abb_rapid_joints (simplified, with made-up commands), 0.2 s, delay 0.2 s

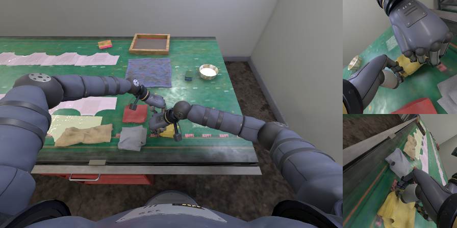R joints 50 21 -79 92 63 -49 -28, 451 66 876, 13 2 -99, 0 100 2, 0, tips 15 40 123, 23 53 125, 5 51 125, -10 43 56, -22 42 51. L joints 80 23 -119 65 -37 40 100, 555 68 876, -3 -2 -100, 2 100 -2, 0, tips 16 -41 123, 24 -56 126, 5 -55 125, -10 -43 56, -22 -42 51. Torso joints 799. Base. Head 0 55. Camera 122 0 1500, 57 0 -82, 0 -100 0
T_ROB_R: MoveAbsJ [50.1,20.8,-79.3,91.9,63.2,-48.8,-28.1], v10, fine, tool0;
T_ROB_R: g_MoveTo 0.0;
T_ROB_R: Set_thumb [15.0,39.6,122.9];
T_ROB_R: Set_index [22.7,53.3,125.4];
T_ROB_R: Set_middle [4.6,50.8,125.5];
T_ROB_R: Set_ring [-9.8,43.0,56.1];
T_ROB_R: Set_little [-21.8,42.2,50.7];
T_ROB_L: MoveAbsJ [80.3,23.0,-119.2,65.4,-36.8,40.2,99.6], v10, fine, tool0;
T_ROB_L: g_MoveTo 0.0;
T_ROB_L: Set_thumb [15.6,-40.7,122.9];
T_ROB_L: Set_index [24.4,-55.8,125.6];
T_ROB_L: Set_middle [5.3,-54.9,124.9];
T_ROB_L: Set_ring [-10.0,-42.9,56.4];
T_ROB_L: Set_little [-22.1,-41.9,51.1];
Set_torso [799.4];
Set_base [0.0,0.0,0.0];
Set_head [0.0,55.0];

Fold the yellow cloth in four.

T_ROB_R: MoveAbsJ [50.1,20.7,-79.3,91.8,63.3,-48.8,-28.2], v10, fine, tool0;
T_ROB_R: g_MoveTo 27.7;
T_ROB_R: Set_thumb [15.3,23.3,124.2];
T_ROB_R: Set_index [23.5,69.4,125.3];
T_ROB_R: Set_middle [6.3,69.4,125.1];
T_ROB_R: Set_ring [-9.7,41.3,62.4];
T_ROB_R: Set_little [-21.4,39.6,57.3];
T_ROB_L: MoveAbsJ [80.4,23.0,-119.2,65.4,-36.8,40.1,99.7], v10, fine, tool0;
T_ROB_L: g_MoveTo 28.4;
T_ROB_L: Set_thumb [14.6,-23.5,124.3];
T_ROB_L: Set_index [23.5,-69.8,125.3];
T_ROB_L: Set_middle [6.5,-70.0,125.2];
T_ROB_L: Set_ring [-9.9,-39.8,64.3];
T_ROB_L: Set_little [-21.1,-39.9,56.1];
